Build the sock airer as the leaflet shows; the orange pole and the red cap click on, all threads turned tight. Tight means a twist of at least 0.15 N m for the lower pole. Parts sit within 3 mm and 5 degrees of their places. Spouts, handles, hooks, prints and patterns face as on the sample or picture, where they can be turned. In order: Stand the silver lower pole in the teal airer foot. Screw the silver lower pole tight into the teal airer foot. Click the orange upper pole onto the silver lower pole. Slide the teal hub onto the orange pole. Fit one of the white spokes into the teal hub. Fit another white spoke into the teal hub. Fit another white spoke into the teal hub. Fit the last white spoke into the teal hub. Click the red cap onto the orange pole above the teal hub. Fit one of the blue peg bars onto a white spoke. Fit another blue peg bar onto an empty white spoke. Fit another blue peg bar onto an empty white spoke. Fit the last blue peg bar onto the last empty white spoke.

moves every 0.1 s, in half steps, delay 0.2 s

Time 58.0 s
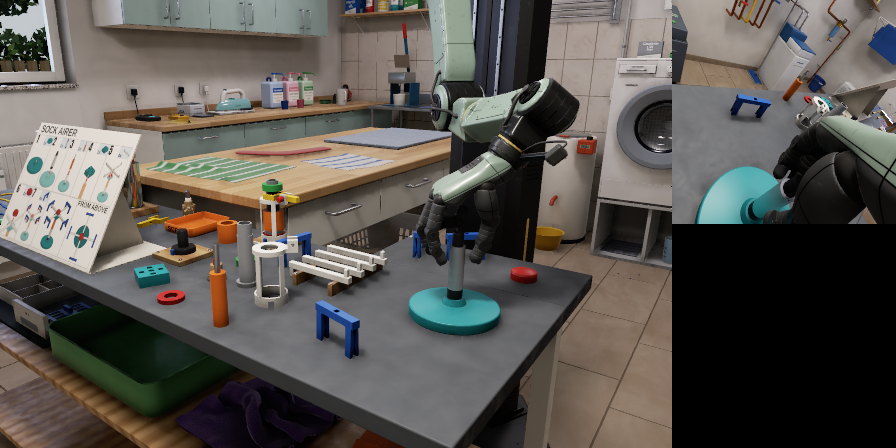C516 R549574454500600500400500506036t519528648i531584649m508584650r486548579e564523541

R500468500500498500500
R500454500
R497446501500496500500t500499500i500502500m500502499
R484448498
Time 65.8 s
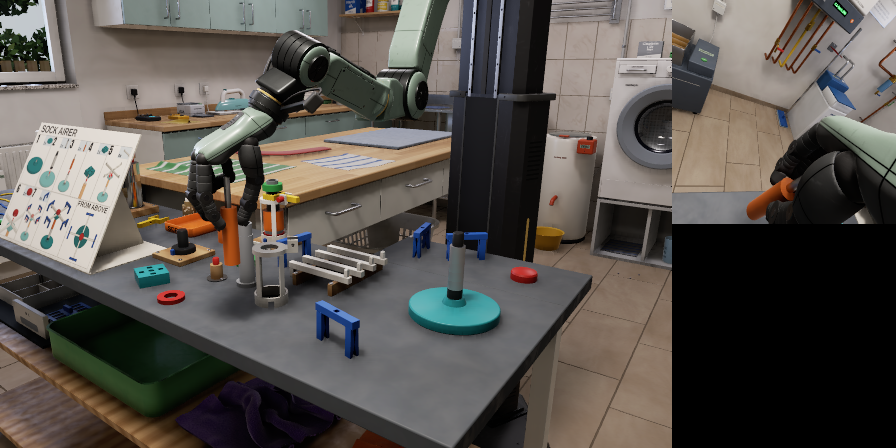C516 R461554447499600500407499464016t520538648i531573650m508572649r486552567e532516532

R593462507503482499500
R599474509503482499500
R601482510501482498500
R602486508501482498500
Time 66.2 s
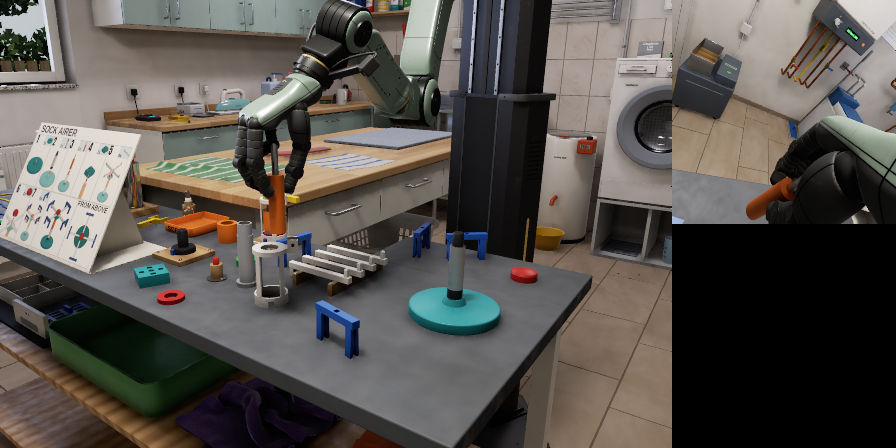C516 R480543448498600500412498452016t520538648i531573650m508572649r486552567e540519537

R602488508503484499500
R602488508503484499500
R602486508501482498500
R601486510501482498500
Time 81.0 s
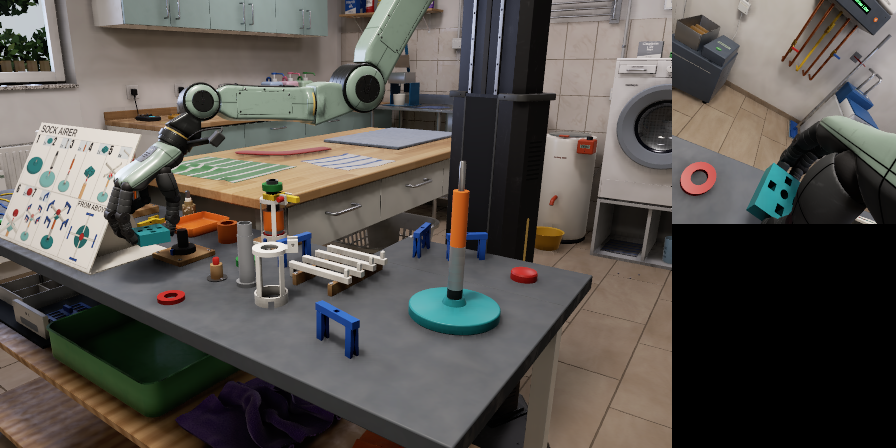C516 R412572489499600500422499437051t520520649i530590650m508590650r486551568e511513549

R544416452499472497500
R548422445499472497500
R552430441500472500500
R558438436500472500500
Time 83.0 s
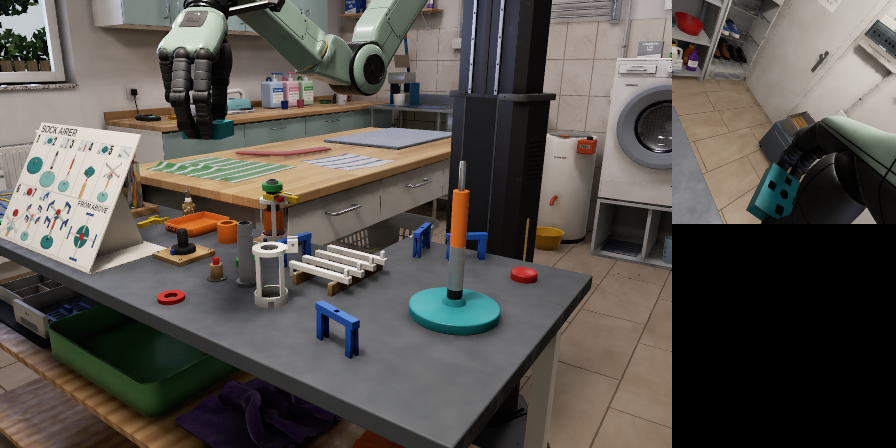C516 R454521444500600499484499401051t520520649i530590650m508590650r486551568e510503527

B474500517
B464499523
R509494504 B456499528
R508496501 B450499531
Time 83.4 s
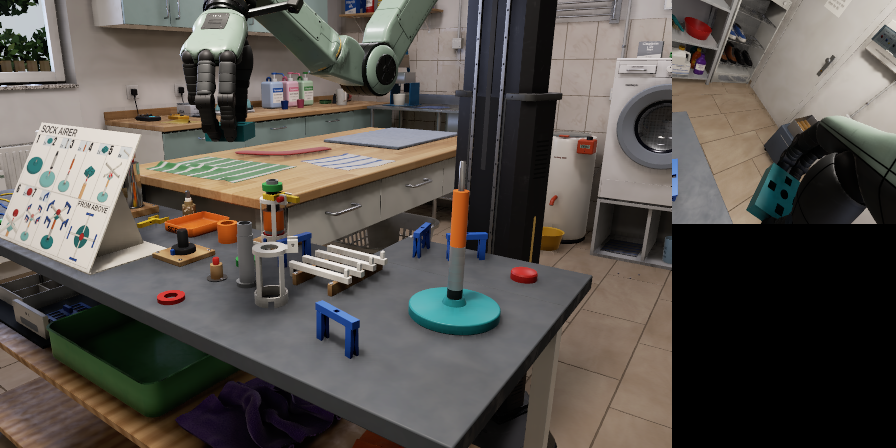C516 R465521443500600500488500401051t520520649i530590650m508590650r486551568e516503528

B446498534
B443498536
B443498534
B446498533
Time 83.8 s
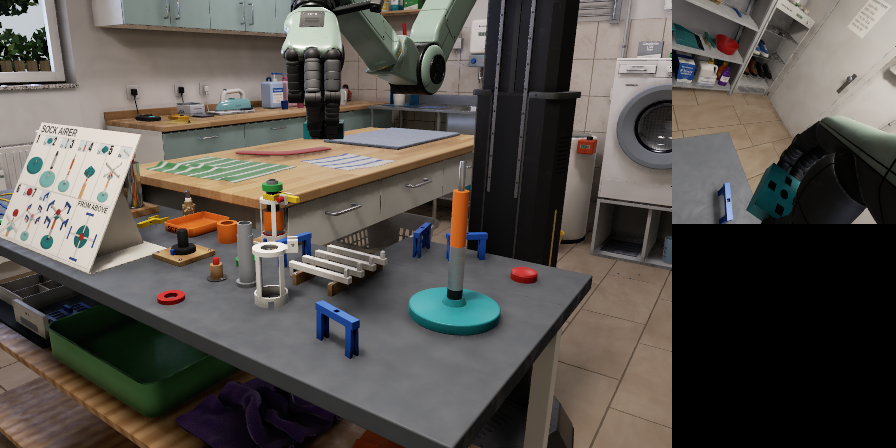C516 R501521445500600499498499400051t520520649i530590650m508590650r486551568e541503534

B450498531
B456499526
B464499521
R494502498 B474499517
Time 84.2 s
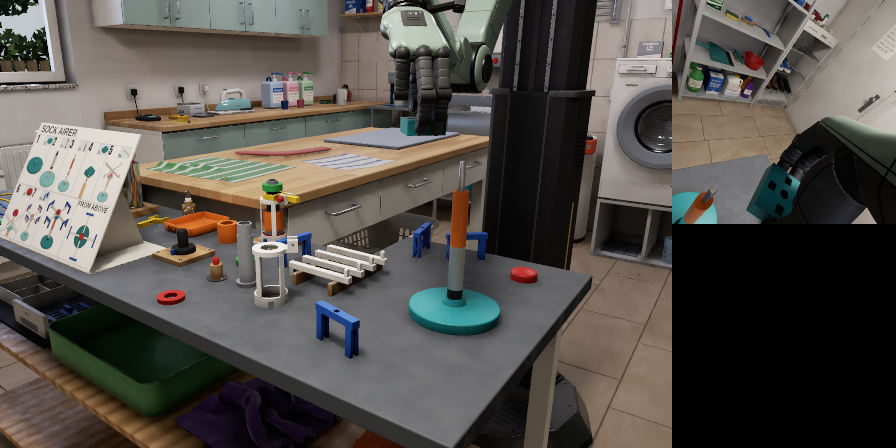C516 R535521451500600499508499400051t520520649i530590650m508590650r486551568e566503543

R494502498 B484500510
B494500503
hold
hold
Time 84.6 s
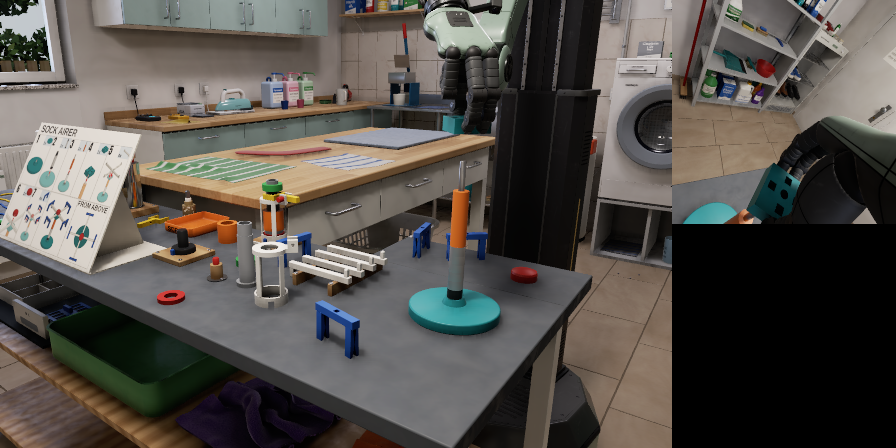C516 R549520454499600499512499401051t520520649i530590650m508590650r486551568e579503549

hold
hold
hold
hold
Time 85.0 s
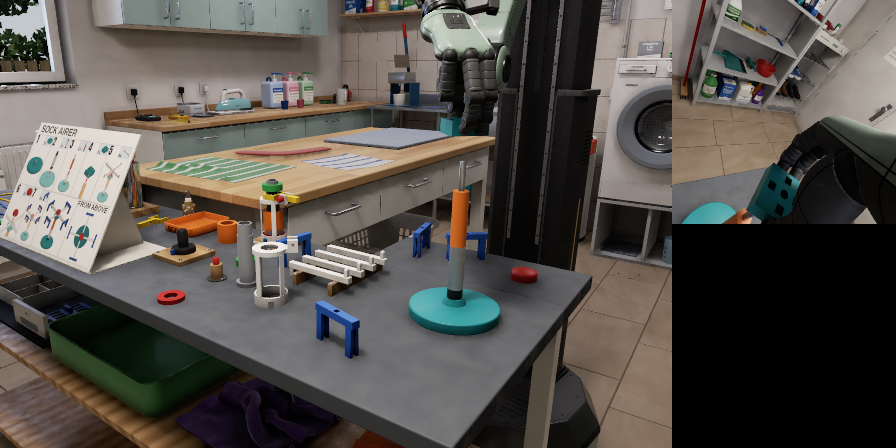C516 R548521454500600499512499401051t520520649i530590650m508590650r486551568e579503549

hold
hold
hold
R502504501
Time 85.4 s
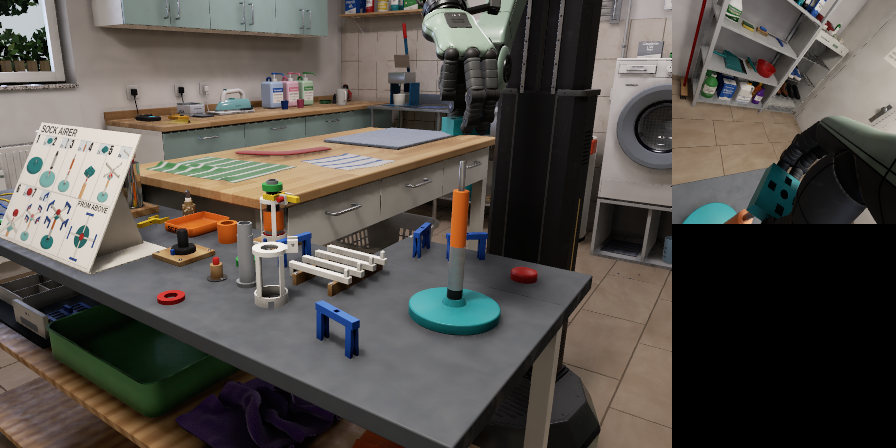C516 R549521454500600499512499401051t520520649i530590650m508590650r486551568e579503549

R501514503
R501526503
R502532501
R502528501
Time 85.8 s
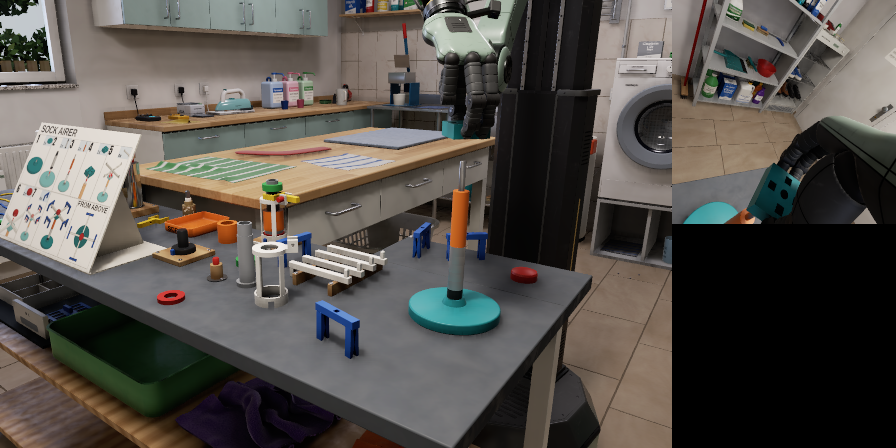C516 R549523454500600499513499401051t520520649i530590650m508590650r486551568e579504550

R501520503
hold
hold
hold
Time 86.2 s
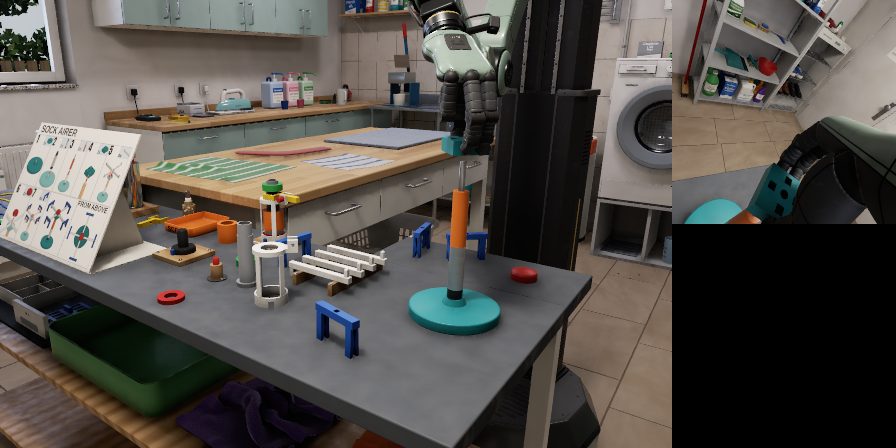C516 R549529454500600500512500401051t520520649i530590650m508590650r486551568e581505552

hold
R500500500
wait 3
R498506499
R498514499
R498514499
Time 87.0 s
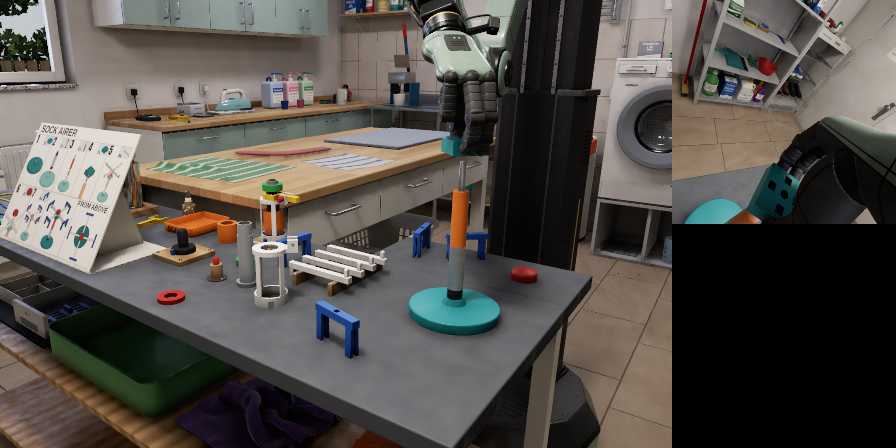C516 R549529454500600499512499401051t520520649i530590650m508590650r486551568e581506552

R498508499
R500506500
R502508501
R502508501
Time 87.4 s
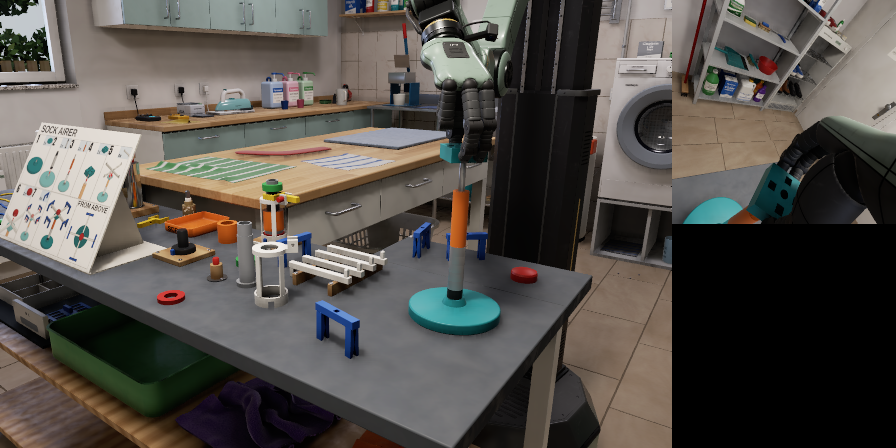C516 R548531454500600499512499401051t520520649i530590650m508590650r486551568e581506552

R500510500
R500516500
R499524502
R499532502
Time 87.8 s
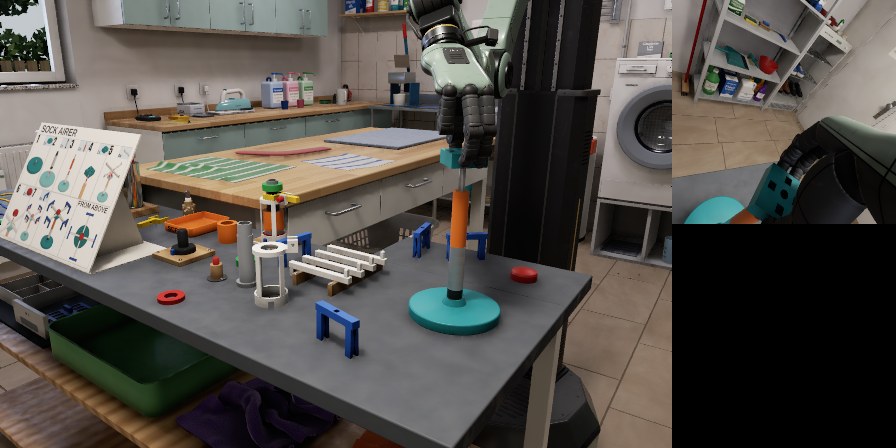C516 R549534454500600500512500401051t520520649i530590650m508590650r486551568e581506553

R500536500
R500532500
R500526500
R500516500
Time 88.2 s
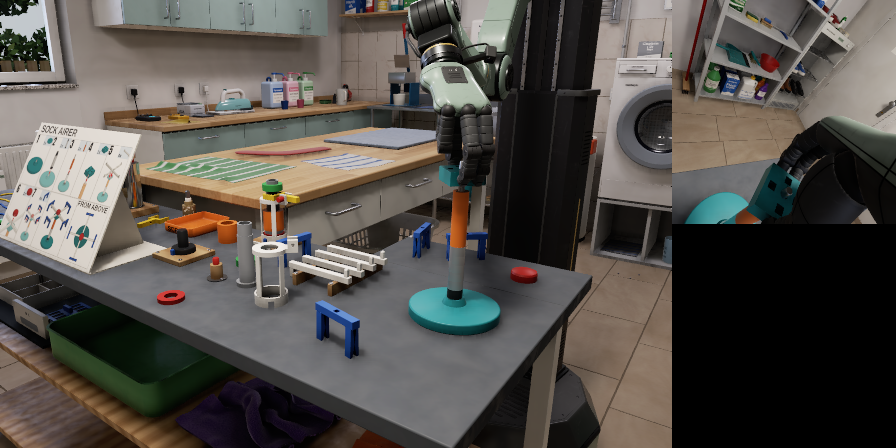C516 R549541454500600500513500401051t520520649i530590650m508590650r486551568e582508554

R500504500499500502500
hold
hold
R500502500t500508499i500496499m500496499
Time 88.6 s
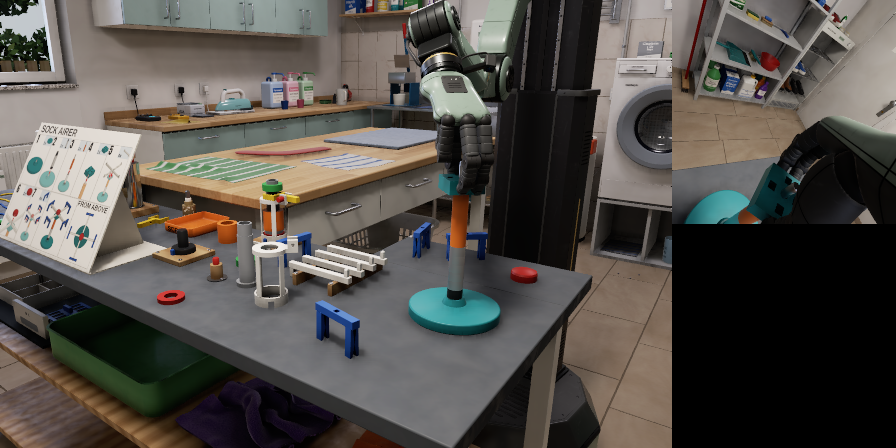C516 R549543454499600499512499401051t520520649i530590650m508590650r486551568e583508555

Rt501500500i500500501m500499500
Rt500499500i500501500m500501500
Ri500501500
Rt500499500m500501500
Ri500501500m500501500
Rt500495500i500505500m500506500r500500501
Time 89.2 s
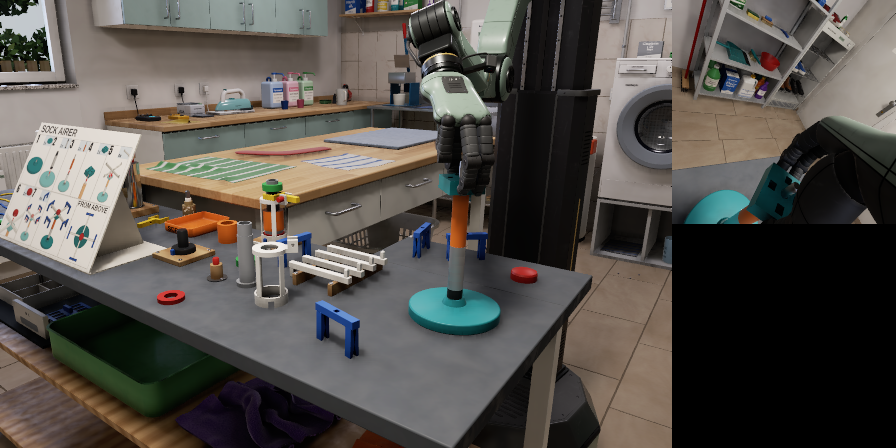C516 R549544454499600499512499401054t520518649i531592650m508591650r486551568e583509555

Rt500495500i500507500m500507500r500498505
Rt500497500r500499506
Rr500499507
Rr500499506
Rr500499505
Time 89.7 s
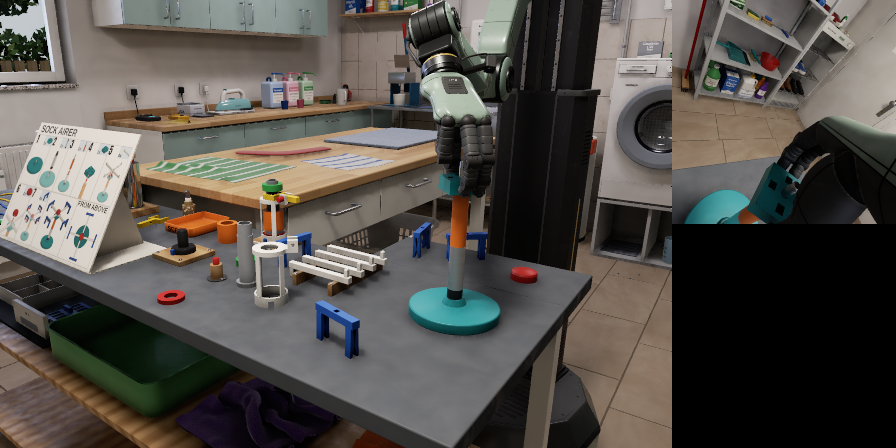C516 R549544454499600499512499401065t520513649i531598650m508598650r486550572e583509555

Rr500499503
hold
Rr500500501
hold
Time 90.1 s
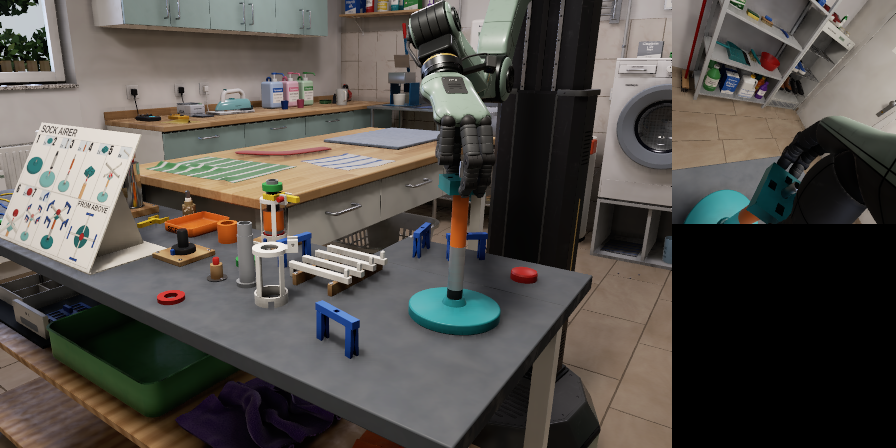C516 R549544454499600499512499401066t520513649i531599650m508599650r486549579e583509555

hold
R500486500
R500470500
R500454500
R497444503t500502500i500498500m500498500
R481444510501506498500t500505500i500495500m500495500
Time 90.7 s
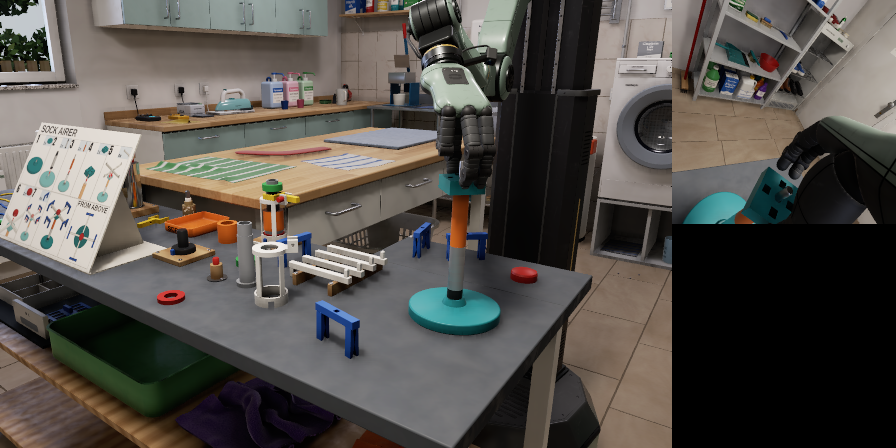C516 R549539454499600499513499401066t520513649i531599650m508599650r486549580e582508555

R463458520501512498500t500509500i500492500m500492500
R438490534500518500500t500511500i500490500m500490500
R419518546500522500500t500511500i500489500m500489500
R412538552498522499500t500510500i500489500m500489500
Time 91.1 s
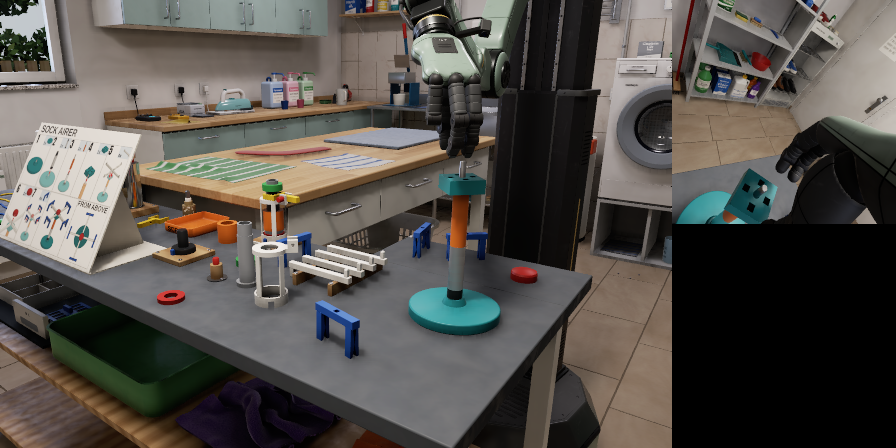C516 R543529457500600499506499400053t520520649i531592650m508592650r486549580e580506553

R413544551498522499500t500509500i500489500m500489500
R416548548497524501500t500508500i500494500m500495500
R417548546499524502500t500503500i500496500m500496500
R416548548499522502500t499500500m500499500
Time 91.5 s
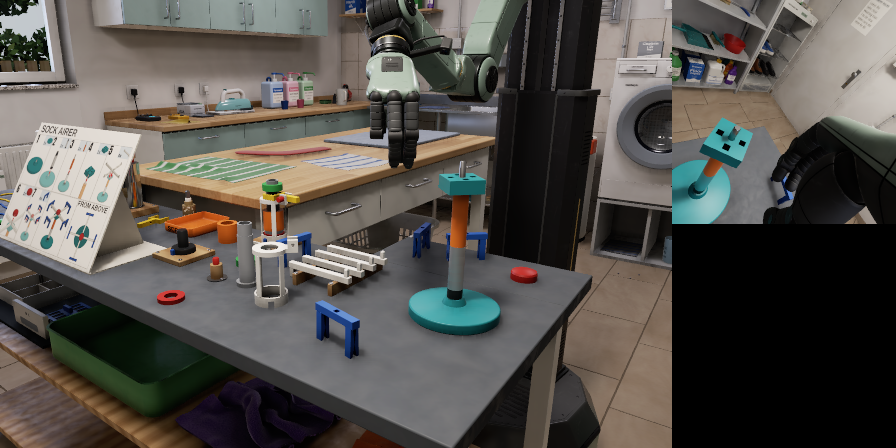C516 R524537468500600498489498401027t520532649i531578650m508578650r486549580e575509561

R416548548497522501500t500503499i500496499m500497499r500500499
R419552546497524501500t500501500i500499500m500499500r500499500
R420554547499524502500t500503499i500499499m500499499
R426562545499524502500t500508498i499497499m500497499r500500498
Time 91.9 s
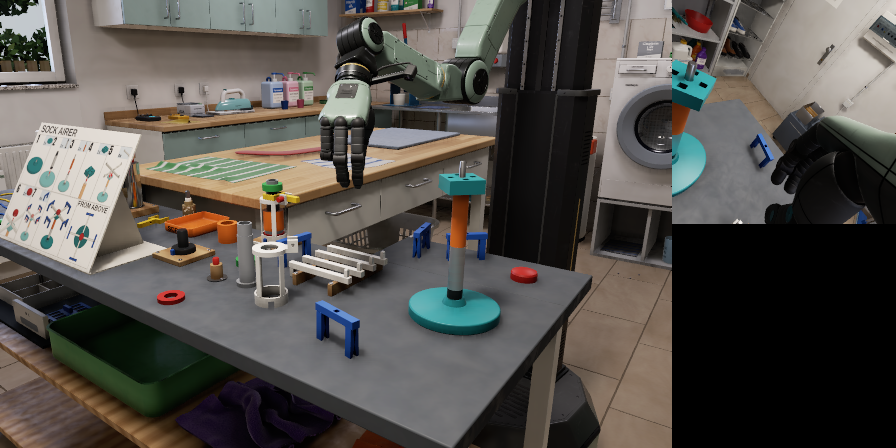C516 R505548479500600496471497404020t520535648i531574650m508576649r486549579e572510567

R430568538499524504500t500501500i500501500m500501500r500501500
R441580533499522504500m500501501
R451586529499522502500
R464590521499522502500r500500501
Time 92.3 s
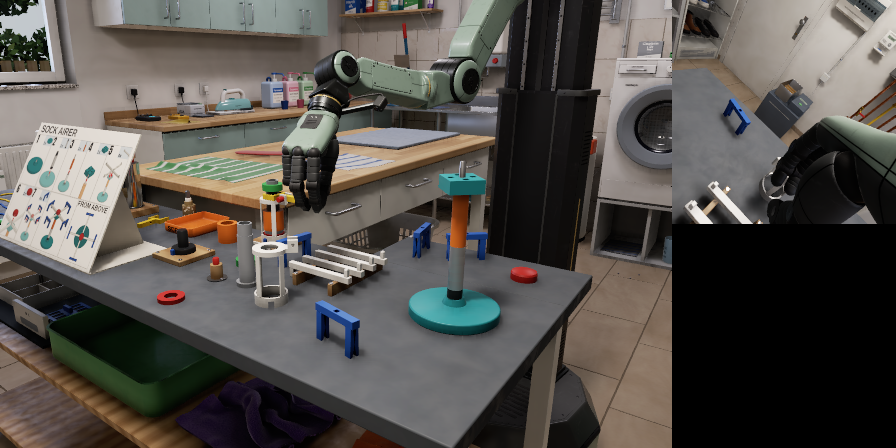C516 R489563488498600496455496411016t520539648i530574649m508575649r486549579e568510571

R477584511497520503500
R490564505499514504500
R498538499499508504500t500499500
R503518497499504502500
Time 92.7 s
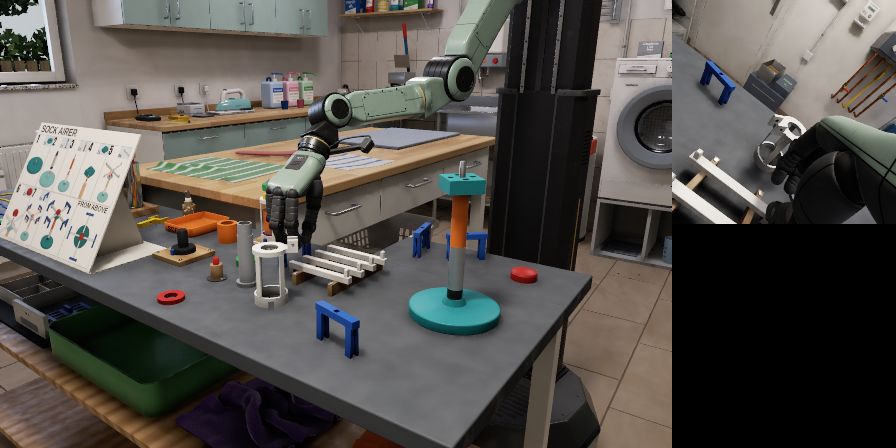C516 R481582493498600495442495419019t520537648i531575650m508576650r486549580e565509572

hold
hold
hold
R498512499
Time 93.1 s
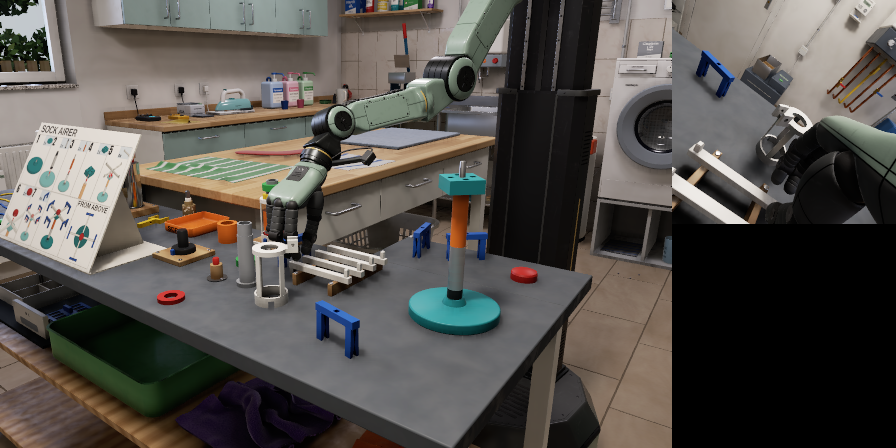C516 R482585492497600495439494421020t520536648i531575650m508576650r486549580e565509571

R499524497
R500526500
R500522500
R500512500
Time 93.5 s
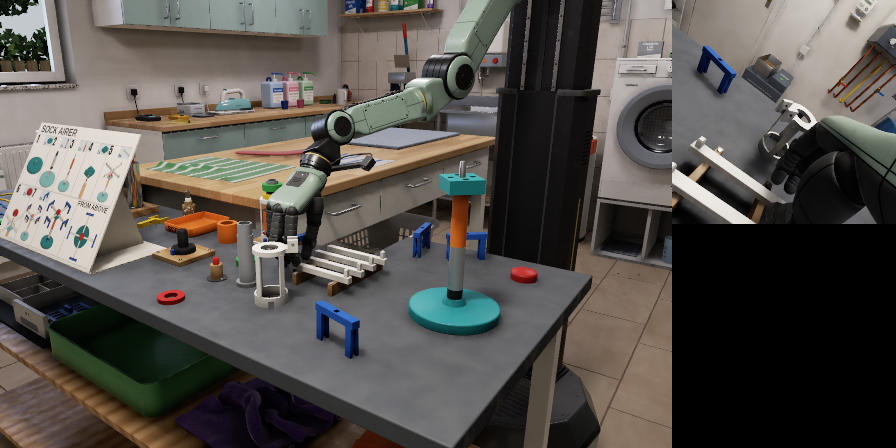C516 R481589492497600495439494421020t520536648i531575650m508576650r486549580e564508571

hold
hold
Rt500503500i500497500m500496500
Rt500504500i500496500m500495500
Rt500504500i500496500m500495500
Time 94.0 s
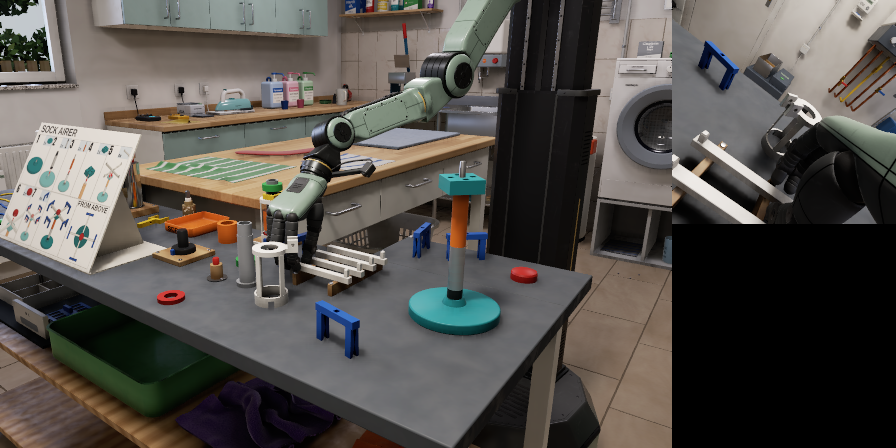C516 R481591492497600495439494421020t520536648i531575650m508576650r486549580e563507570

Rt500504500i500495500m500495500
Rt500504500i500495500m500495500
R500502500t500499500i500495500m500499500
Rt500504498i499498499m500498498r500500499
